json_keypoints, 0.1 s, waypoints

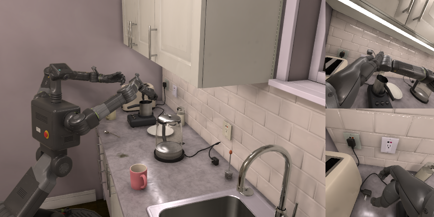R 744 -59 133, 32 41 -85, 77 -63 -1, 66, tips 15 7 124, 23 87 126, 6 88 125, -10 40 66, -22 39 60. L 529 26 275, -16 -91 -38, -87 31 -37, 0, tips 64 -95 80, 23 -80 105, 5 -84 111, -13 -78 105, -32 -68 91. Base. Camera -751 -1546 800, 70 63 -33, 67 -74 0
{"right": {"points": [704.7, -107.9, 234.9, 710.3, -31.5, 133.0, 776.7, -85.9, 132.0], "thumb": [15.0, 6.7, 124.5], "index": [23.5, 87.3, 125.6], "middle": [6.1, 87.8, 125.3], "ring": [-9.8, 40.2, 66.2], "little": [-21.6, 38.8, 59.6]}, "left": {"points": [548.0, 135.1, 321.0, 520.1, 28.9, 271.7, 537.5, 22.7, 279.2], "thumb": [64.2, -95.4, 79.7], "index": [23.0, -80.4, 104.7], "middle": [4.8, -84.3, 110.9], "ring": [-12.8, -78.4, 105.3], "little": [-31.9, -68.5, 91.3]}, "base": [0.0, 0.0, 0.000]}

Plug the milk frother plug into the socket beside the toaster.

{"right": {"points": [737.0, -76.3, 180.4, 725.9, -13.9, 69.8, 799.0, -59.5, 70.3], "thumb": [15.2, 6.2, 124.4], "index": [23.7, 87.0, 125.5], "middle": [6.1, 87.3, 125.3], "ring": [-9.9, 40.5, 66.4], "little": [-21.2, 38.8, 58.8]}, "left": {"points": [539.9, 153.3, 340.5, 510.3, 49.4, 287.4, 526.8, 42.2, 296.1], "thumb": [64.1, -95.3, 79.8], "index": [22.6, -79.9, 104.6], "middle": [4.9, -84.6, 111.0], "ring": [-12.8, -78.5, 105.4], "little": [-31.3, -68.4, 91.5]}, "base": [-0.2, -0.1, 0.000]}
